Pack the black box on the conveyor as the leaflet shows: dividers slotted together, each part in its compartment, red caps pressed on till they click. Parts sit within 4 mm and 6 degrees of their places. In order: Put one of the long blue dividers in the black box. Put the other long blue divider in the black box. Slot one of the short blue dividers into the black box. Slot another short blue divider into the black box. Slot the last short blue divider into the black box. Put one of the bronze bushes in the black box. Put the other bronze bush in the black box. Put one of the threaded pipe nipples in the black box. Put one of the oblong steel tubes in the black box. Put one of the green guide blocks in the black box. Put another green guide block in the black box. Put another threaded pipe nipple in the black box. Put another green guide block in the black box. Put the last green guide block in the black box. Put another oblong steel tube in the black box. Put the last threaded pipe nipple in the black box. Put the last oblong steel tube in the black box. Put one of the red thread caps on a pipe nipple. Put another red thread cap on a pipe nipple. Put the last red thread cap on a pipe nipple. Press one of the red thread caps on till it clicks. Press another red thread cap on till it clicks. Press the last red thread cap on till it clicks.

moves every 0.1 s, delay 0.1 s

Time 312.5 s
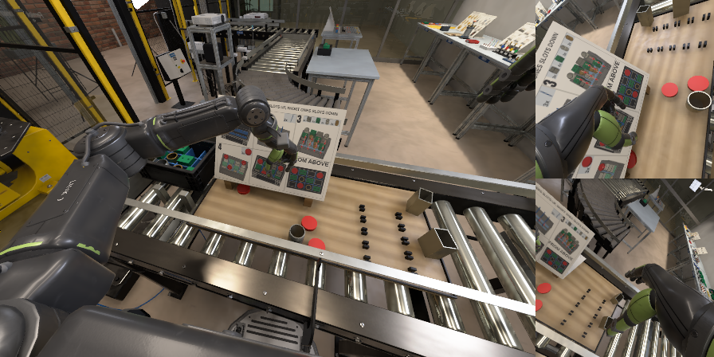C547 R588531310500600500519500598096t515488623i521606624m504606625r487607622l472604602e624523237 L510595346486599491413484454034t515487624i515420625m506457575r490460566l479461559e421557321 E510547

L551499490502510496500e540503507
L547500491502510496500e539501505
L536499493502507497500e529502502
L522499495502505498500e520501501
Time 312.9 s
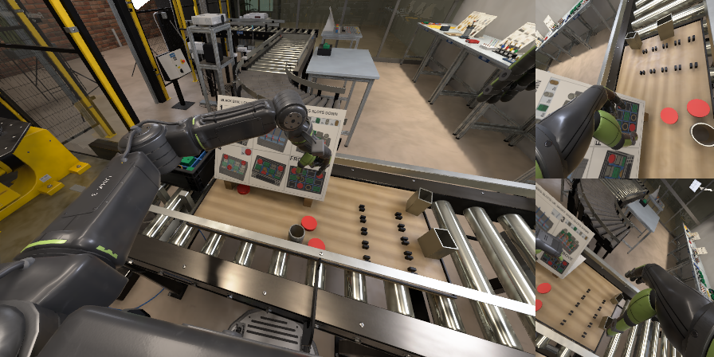C547 R587531310500600500519500598096t515488623i521606624m504606625r487607622l472604602e624523237 L532595343490599496406489467034t515487624i515420625m506457575r490460566l479461559e438558324 E510547

L509499497
L501499499
hold
L499499499500500499500
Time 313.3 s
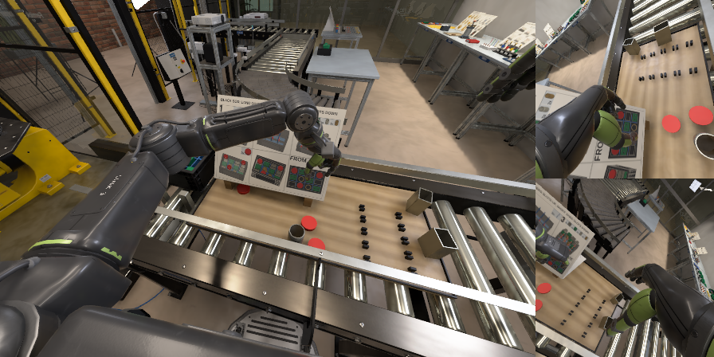C547 R587530310500600500519500598096t515488623i521606624m504606625r487607622l472604602e623523237 L536595342491600497405491470034t515487624i515420625m506457575r490460566l479461559e443558325 E510547

L499499499
B500499499
B500493493
B500482482
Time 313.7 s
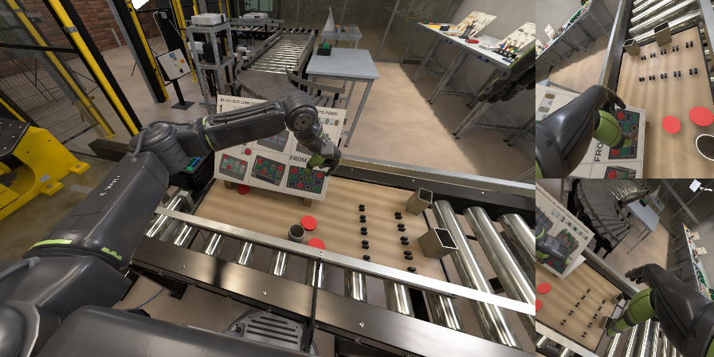C547 R587530310500600500519500598096t515488623i521606624m504606625r487607622l472604602e624523237 L536595342492600497405492470034t515487624i515420625m506457575r490460566l479461559e443558324 E510547

B500470470
B500459460
B500452453
B499450451
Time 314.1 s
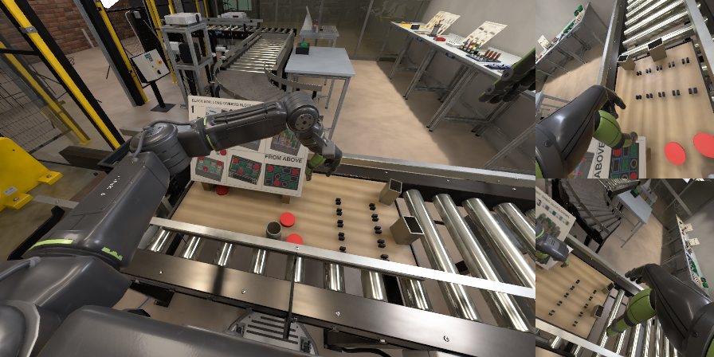C547 R588530309501600500519500598096t515488623i521606624m504606625r487607622l472604602e623523239 L537595342492600497405492470034t515487624i515420625m506457575r490460566l479461559e441558324 E510547

B499452452
B499458458
B500466466
B500478478
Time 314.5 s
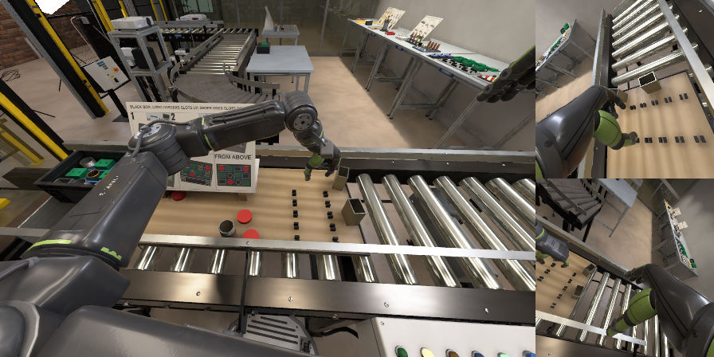C547 R587531310500600500519500598096t515488623i521606624m504606625r487607622l472604602e620523239 L535595342492600497405491470034t515487624i515420625m506457575r490460566l479461559e438558324 E510547

hold
hold
hold
hold
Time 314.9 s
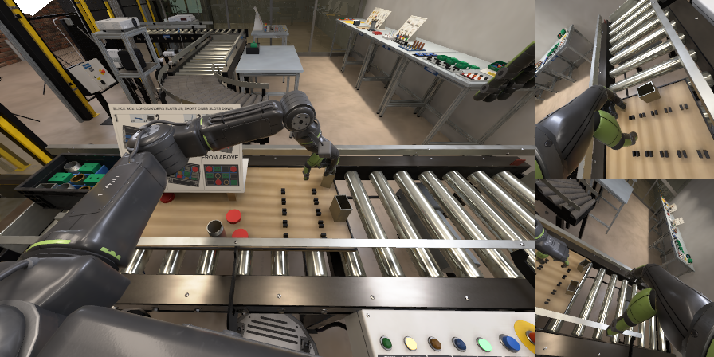C547 R586530310500600500519500598096t515488623i521606624m504606625r487607622l472604602e622522238 L534595342492600497405491470034t515487624i515420625m506457575r490460566l479461559e441558325 E510547

hold
hold
hold
hold
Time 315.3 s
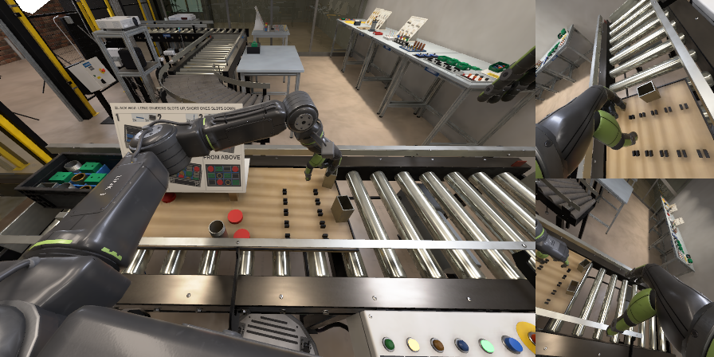C547 R588530310500600500519500598096t515488623i521606624m504606625r487607622l472604602e623523237 L536595342492600497405491470034t515487624i515420625m506457575r490460566l479461559e443558325 E510547

hold
hold
L504503498500501499500
L512507496501503499500
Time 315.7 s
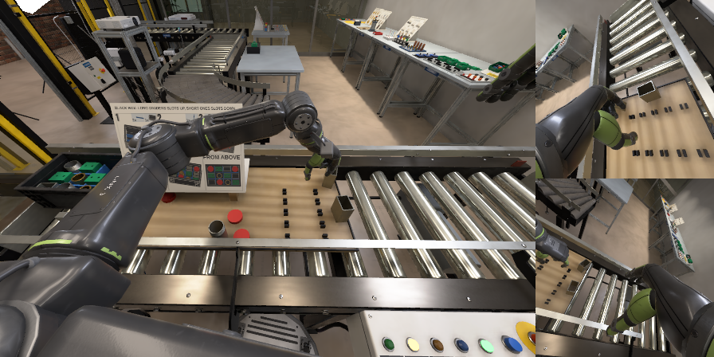C547 R587530310500600500519500598096t515488623i521606624m504606625r487607622l472604602e624523237 L536595342492600497405491470034t515487624i515420625m506457575r490460566l479461559e443558325 E510547

L521514493501506498500
L528520492501507497500
L532524491501508496500
L534525491501509496500
